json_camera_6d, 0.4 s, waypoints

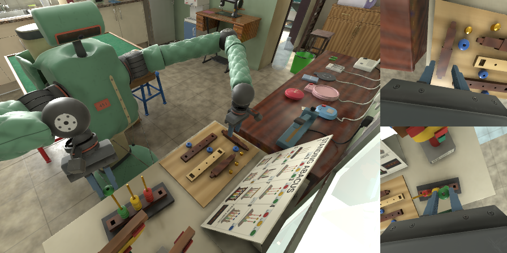R -220 164 482, 21 88 43, -81 41 -42, 26. L 205 24 851, 0 72 70, -76 45 -46, 41. Camera 675, 0 -71 -70
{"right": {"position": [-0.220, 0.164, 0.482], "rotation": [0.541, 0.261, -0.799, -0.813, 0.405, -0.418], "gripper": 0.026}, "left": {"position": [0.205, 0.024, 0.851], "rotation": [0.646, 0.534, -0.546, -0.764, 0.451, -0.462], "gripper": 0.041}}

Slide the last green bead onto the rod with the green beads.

{"right": {"position": [-0.220, 0.189, 0.507], "rotation": [0.542, 0.261, -0.799, -0.813, 0.405, -0.419], "gripper": 0.001}, "left": {"position": [0.206, 0.046, 0.871], "rotation": [0.646, 0.534, -0.546, -0.763, 0.450, -0.463], "gripper": 0.041}}
